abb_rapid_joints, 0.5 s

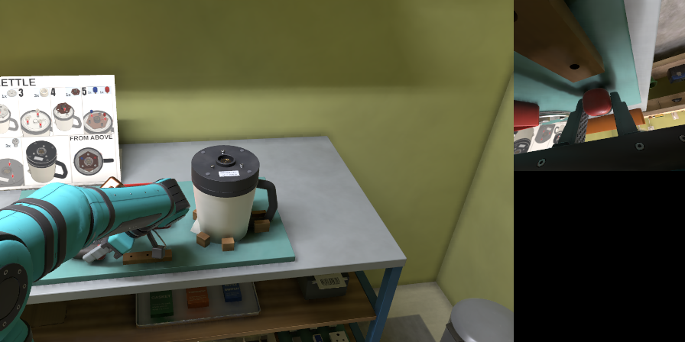R joints 50 -9 130 48 79 -122, 446 -209 39, 44 60 -67, -81 59 0, 32. Base. Camera -412 10 811, 67 -51 -54, -57 -82 7
MoveAbsJ [50.0,-9.0,130.1,47.7,78.7,-122.2], vmax, fine, tool0;
g_MoveTo 31.7;
Set_base [0.0,0.0,0.0];

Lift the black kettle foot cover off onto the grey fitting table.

MoveAbsJ [49.9,-8.9,130.0,47.2,78.8,-122.2], vmax, fine, tool0;
g_MoveTo 51.7;
Set_base [0.0,-0.1,0.0];
